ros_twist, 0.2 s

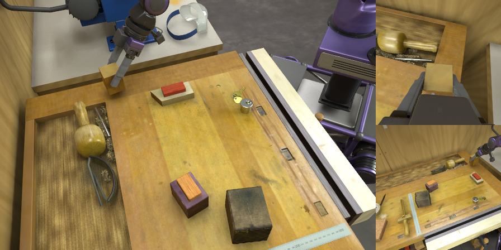R 570 577 67, 37 52 -77, 82 -57 0, 50. Camera 44 1041 649, 33 -54 -78, -88 -47 -5

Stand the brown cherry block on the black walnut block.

twist: {linear: {x: -0.176, y: 0.072, z: 0.099}, angular: {x: 0.00, y: -0.01, z: 0.49}}
gripper: {position: 0.037}
